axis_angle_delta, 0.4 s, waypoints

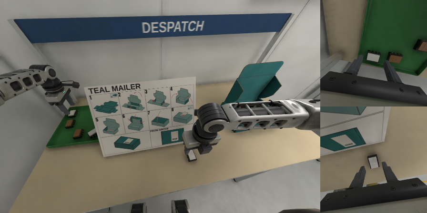R 285 -148 882, 0 0 -100, 13 -99 0, 48. L 554 469 882, -1 8 -100, -99 -14 0, 60. Base. Head -3 46. Camera 121 -5 1308, 70 -4 -72, -6 -100 0

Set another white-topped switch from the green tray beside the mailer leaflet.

right position: 0.0 0.0 -4.3
left position: -0.2 0.6 -4.0; rotation: 0.34 0.16 0.93 0.7
head: 0.1 0.0
